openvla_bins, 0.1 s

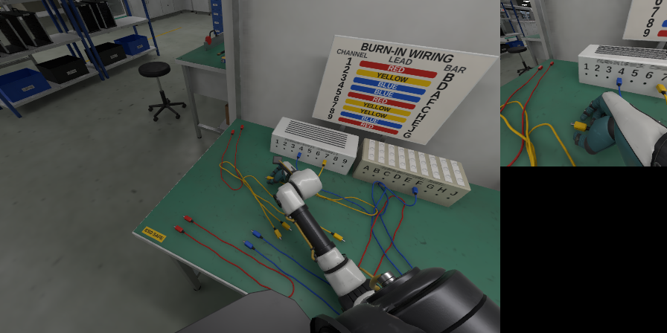R 83 44 790, -55 37 75, 41 -66 63, 13, tips 16 27 124, 16 67 126, 7 44 74, -10 40 66, -21 39 59. Base. Head -25 44. Camera 1435, 2 -69 -72

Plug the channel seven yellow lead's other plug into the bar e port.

128 128 128 128 128 128 2 128 132 127 128 124 127 128 128 127 128 128 127 128 128 126 128 128 128 128 128
